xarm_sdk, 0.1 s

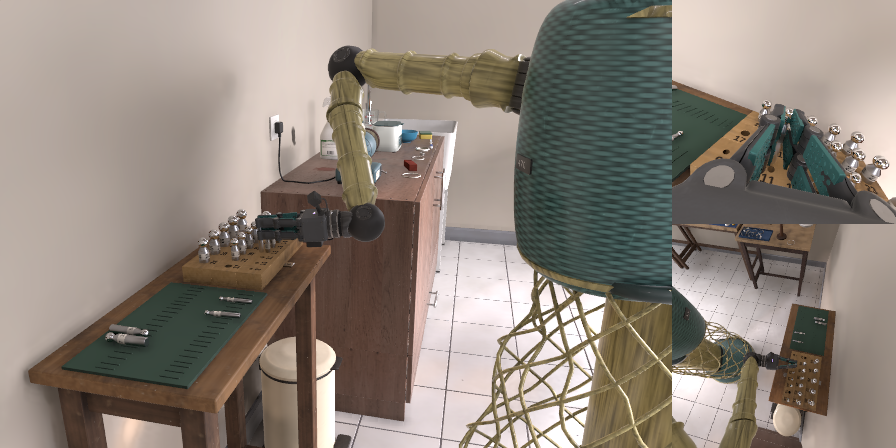R 681 -261 114, 98 -20 -9, -20 -98 3, 10. Camera 631 941 510, -9 -95 -31, -100 9 0
arm.set_servo_cartesian([680.9, -261.1, 114.0, 161.2, -84.8, 7.3])
arm.set_gripper_position(74)

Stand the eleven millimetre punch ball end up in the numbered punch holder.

arm.set_servo_cartesian([676.5, -265.0, 106.2, 174.1, -87.7, -5.7])
arm.set_gripper_position(1)
